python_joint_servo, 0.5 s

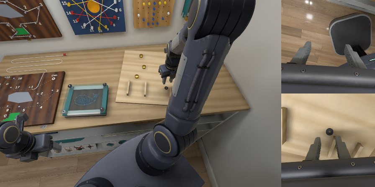R joints 2 16 -42 116 -6 39 -19, 313 -433 79, 0 0 -100, -32 -95 0, 32. L joints -3 9 6 131 -29 47 9, 311 199 121, 0 0 -100, -35 -94 0, 72. Torso joints 512. Base. Head -36 58. Camera 27 -41 691, 43 -31 -85, -59 -81 0
right.servo_j([0.034, 0.286, -0.735, 2.019, -0.103, 0.672, -0.331])
right.gripper.move(0.032)
left.servo_j([-0.050, 0.154, 0.102, 2.289, -0.506, 0.821, 0.166])
left.gripper.move(0.072)
torso.move(0.512)
base.move(0.000, 0.000, 0.000)
head.move(-0.627, 1.015)

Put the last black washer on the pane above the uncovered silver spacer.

right.servo_j([0.161, 0.401, -0.669, 2.035, -0.010, 0.537, -0.432])
left.servo_j([-0.051, 0.153, 0.103, 2.290, -0.506, 0.821, 0.167])
head.move(-0.625, 1.015)
